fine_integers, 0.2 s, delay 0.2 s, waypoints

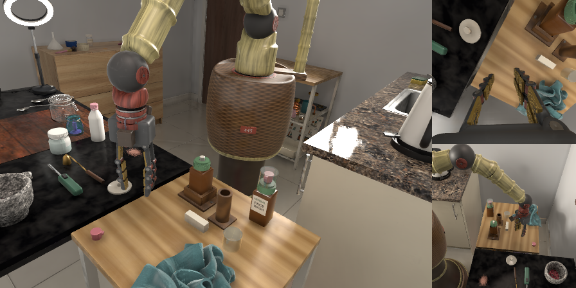R 653 -283 123, -1 0 -100, 2 100 0, 50. Base. Camera 1220 -60 553, -89 -5 -46, -10 99 8
65342,-28286,12300,-373,-31321,-58,5005,0,0,0

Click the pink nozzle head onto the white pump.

69590,-32922,9363,13876,-28198,-29,5006,-3,4,0
